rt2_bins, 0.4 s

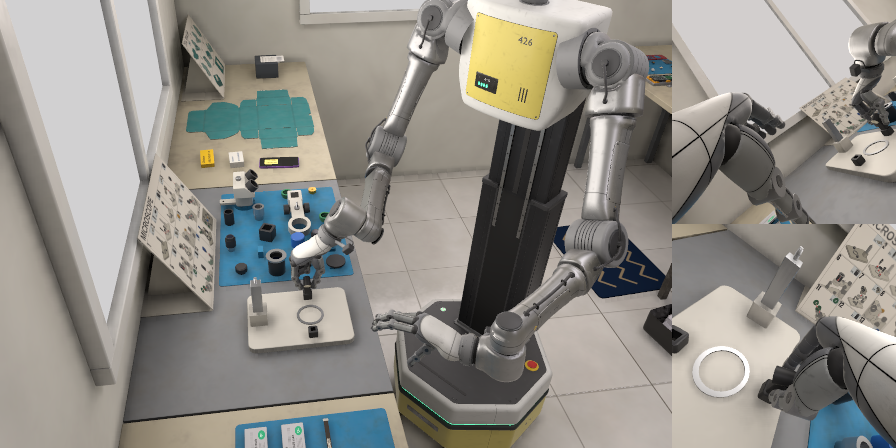R 611 -206 815, 2 4 -100, 78 -62 -1, 7, tips 16 34 134, 17 66 136, 7 49 68, -11 46 60. L 672 157 927, 30 -68 -67, -27 61 -74, 104, tips 9 10 133, 25 -112 135, 6 -113 135, -11 -113 131. Base. Camera 1396 696 1891, -57 -57 -59, -71 70 1

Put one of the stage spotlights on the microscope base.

0 127 127 151 128 128 128 213 126 121 128 127 136 128 128 128 130 128 128 131 128 128 128 128 128 128 0 128 128 128 128 128 128 128 128 128 128 128 128 128 128 128
